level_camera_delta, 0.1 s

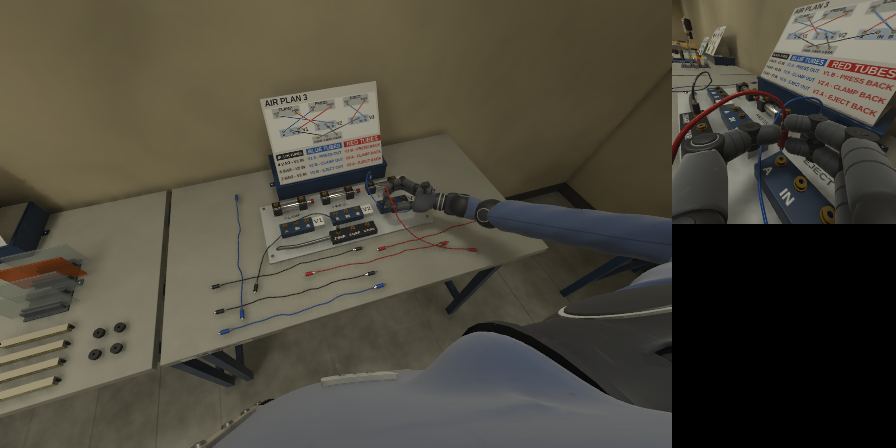R 176 744 694, -90 18 39, 39 -5 92, 3, tips 0 -14 159, 15 10 160, -15 12 161. Base. Head -16 53. Camera 830, 0 80 60, 100 0 0

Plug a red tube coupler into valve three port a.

R501502501500500499498t500514491i500490494m500487493 B500500500 E500500
